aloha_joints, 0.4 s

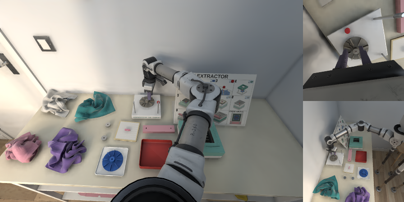R joints 31 92 -101 69 -84 80 -42, 869 34 90, 0 1 -100, -98 18 0, 35. Torso joints 665. Base. Head 2 46. Camera 251 3 678, 70 3 -72, 4 -100 0
[0.542, 1.603, -1.764, 1.208, -1.466, 1.399, -0.735, 0.32, 0.665, 0.000, 0.000, 0.000, 0.037, 0.798]

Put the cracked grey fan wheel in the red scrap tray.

[0.499, 1.590, -1.774, 1.194, -1.473, 1.387, -0.646, 0.32, 0.665, 0.000, 0.000, 0.000, 0.036, 0.797]
